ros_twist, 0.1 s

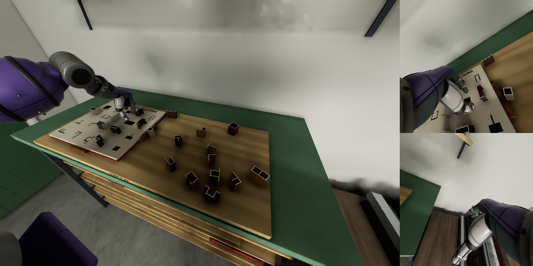R 369 -340 365, 0 0 -100, 97 -26 0, 96, tips 15 -12 123, 21 106 124, 4 106 125, -13 107 122. L 464 502 102, 0 1 -100, -96 -27 -1, 15, tips 15 -26 124, 16 -68 125, 6 -43 74, -10 -40 66. Base. Head 27 40. Camera 183 39 392, 68 35 -64, 45 -89 0

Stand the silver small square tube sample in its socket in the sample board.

right_twist: {linear: {x: 0.000, y: 0.000, z: 0.000}, angular: {x: 0.00, y: 0.00, z: 0.00}}
right_gripper: {position: 0.096}
right_thumb: {thumb_x: 0.000, thumb_y: 0.000, thumb_z: 0.000}
right_index: {index_x: 0.000, index_y: 0.000, index_z: 0.000}
right_middle: {middle_x: 0.000, middle_y: 0.000, middle_z: 0.000}
right_ring: {ring_x: 0.000, ring_y: 0.000, ring_z: 0.000}
left_twist: {linear: {x: 0.015, y: -0.227, z: -0.030}, angular: {x: 0.01, y: -0.01, z: -1.27}}
left_gripper: {position: 0.015}
left_thumb: {thumb_x: 0.000, thumb_y: 0.000, thumb_z: 0.000}
left_index: {index_x: 0.000, index_y: 0.000, index_z: 0.000}
left_middle: {middle_x: 0.000, middle_y: 0.000, middle_z: 0.000}
left_ring: {ring_x: 0.000, ring_y: 0.000, ring_z: 0.000}
cmd_vel: {linear: {x: 0.000, y: 0.000}, angular: {z: 0.00}}
head: {pan: 0.00, tilt: 0.00}
